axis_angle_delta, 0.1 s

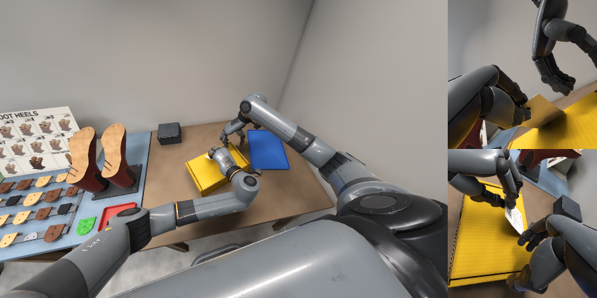R 552 -207 138, -12 -11 -99, 31 94 -15, 52, tips 17 13 124, 27 81 125, 6 82 125, -16 81 121. L 501 -110 150, 67 22 -71, -68 -21 -70, 0, tips 17 -41 123, 24 -53 124, 6 -53 125, -13 -50 120. Base. Head -17 52. Camera 123 -22 682, 59 -18 -78, -30 -95 0

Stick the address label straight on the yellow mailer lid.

right position: -1.4 3.6 -0.8; rotation: 0.32 -0.95 -0.02 0.1; gripper: 5.2; thumb: 0.0 0.0 0.0; index: 0.0 0.0 0.0; middle: 0.0 0.0 0.0; ring: 0.0 0.0 0.0
left position: -1.0 -0.3 -1.3; rotation: -0.98 -0.17 -0.11 0.1; thumb: 0.1 -1.1 -0.4; index: -0.1 0.6 -0.2; middle: 0.0 0.5 -0.2; ring: 0.0 0.0 0.0
base: 0.0 0.0 0.0
head: 0.2 -0.1
